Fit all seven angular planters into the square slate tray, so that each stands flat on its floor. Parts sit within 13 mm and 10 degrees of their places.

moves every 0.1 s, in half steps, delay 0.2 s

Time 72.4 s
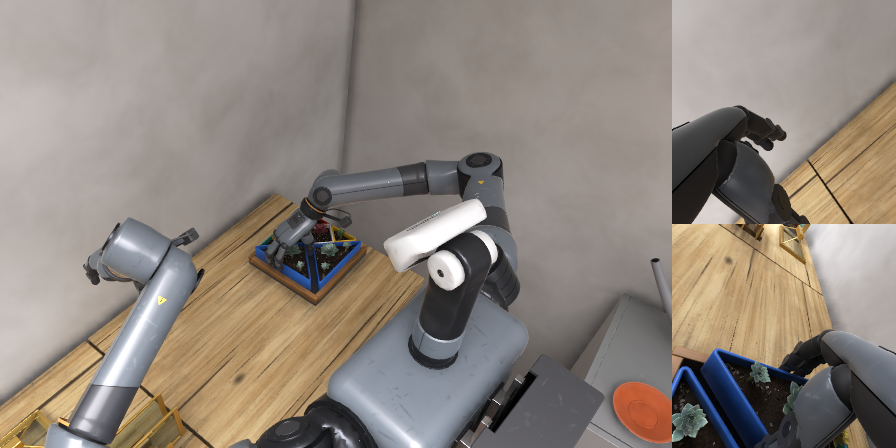C544 R490761486498600503414499448074t517499624i527586625m506595625r486542557e590679477 L426687402500600500573500432096t517513622i529394623m506393625r482393621e433676302

R498508499
R501506498
R501504498
hold
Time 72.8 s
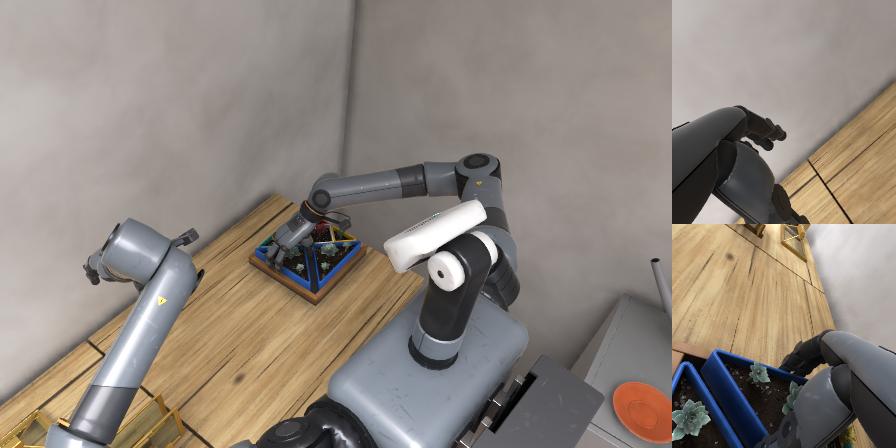C544 R490763486497600503415499448074t517499624i527586625m506595625r486542557e589680477 L426687402500600500573500432096t517513622i529394623m506393625r482393621e433677303

hold
R498502499t501517501i500493500m500491500
R498500499t501500500i500500501m500499500
Rt500499500i500501500m500501500
R498498499t500499500i500502500m500502500
Rt500499500i500502499m500502500
R500494500t500499501i500503500m500503500
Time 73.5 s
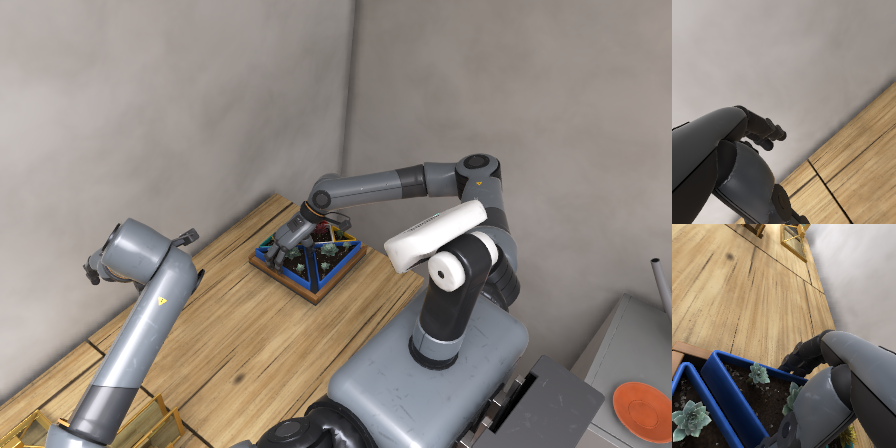C544 R490763486497600503414499448079t517496623i527587625m506596625r486542557e589680477 L426687402500600500573500432096t517513622i529394623m506393625r482393621e433677303

R500480500t500497500i501508500m500503500r500499503
R500462500t500498500i501509500m500501500r500499505
R500436500498500499500t500493498i501512500m500505500r500498506
R502414501t500492498i501511499m500508500r500499505
